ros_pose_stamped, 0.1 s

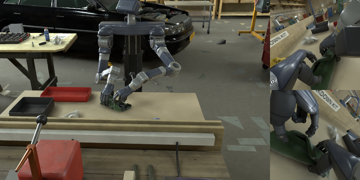R 483 -138 838, 0 0 -100, 92 -40 0, 49, tips 15 14 124, 21 78 125, 4 78 125, -13 73 122, -28 74 109. L 531 -56 881, -18 -28 -94, -52 84 -15, 58, tips 15 -10 125, 24 -83 126, 7 -83 125, -10 -40 66, -21 -39 60. Base. Camera 2179 154 1744, -90 -6 -43, -6 100 -1
right_pose: {position: {x: 0.4833, y: -0.1377, z: 0.8377}, orientation: {x: -0.837, y: -0.547, z: 0.001, w: 0.001}}
right_gripper: {position: 0.0492}
right_thumb: {thumb_x: 0.0152, thumb_y: 0.0138, thumb_z: 0.1245}
right_index: {index_x: 0.0212, index_y: 0.0784, index_z: 0.1252}
right_middle: {middle_x: 0.0036, middle_y: 0.0777, middle_z: 0.1252}
right_ring: {ring_x: -0.0126, ring_y: 0.0729, ring_z: 0.1220}
right_little: {little_x: -0.0275, little_y: 0.0745, little_z: 0.1095}
left_pose: {position: {x: 0.5313, y: -0.0563, z: 0.8810}, orientation: {x: 0.258, y: -0.951, z: 0.114, w: 0.127}}
left_gripper: {position: 0.0580}
left_thumb: {thumb_x: 0.0147, thumb_y: -0.0102, thumb_z: 0.1245}
left_index: {index_x: 0.0239, index_y: -0.0830, index_z: 0.1258}
left_middle: {middle_x: 0.0065, middle_y: -0.0833, middle_z: 0.1254}
left_ring: {ring_x: -0.0095, ring_y: -0.0398, ring_z: 0.0661}
left_little: {little_x: -0.0212, little_y: -0.0387, little_z: 0.0595}
base: {forward: 0.0000, left: 0.0000, turn_left: 0.000}

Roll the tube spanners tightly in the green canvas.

right_pose: {position: {x: 0.4833, y: -0.1377, z: 0.8375}, orientation: {x: -0.837, y: -0.547, z: 0.001, w: 0.002}}
right_gripper: {position: 0.0464}
right_thumb: {thumb_x: 0.0153, thumb_y: 0.0160, thumb_z: 0.1244}
right_index: {index_x: 0.0212, index_y: 0.0767, index_z: 0.1245}
right_middle: {middle_x: 0.0037, middle_y: 0.0769, middle_z: 0.1251}
right_ring: {ring_x: -0.0126, ring_y: 0.0733, ring_z: 0.1220}
right_little: {little_x: -0.0276, little_y: 0.0746, little_z: 0.1094}
left_pose: {position: {x: 0.5314, y: -0.0568, z: 0.8853}, orientation: {x: 0.269, y: -0.948, z: 0.104, w: 0.133}}
left_gripper: {position: 0.0581}
left_thumb: {thumb_x: 0.0148, thumb_y: -0.0102, thumb_z: 0.1245}
left_index: {index_x: 0.0239, index_y: -0.0832, index_z: 0.1258}
left_middle: {middle_x: 0.0063, middle_y: -0.0830, middle_z: 0.1254}
left_ring: {ring_x: -0.0096, ring_y: -0.0397, ring_z: 0.0661}
left_little: {little_x: -0.0210, little_y: -0.0388, little_z: 0.0596}
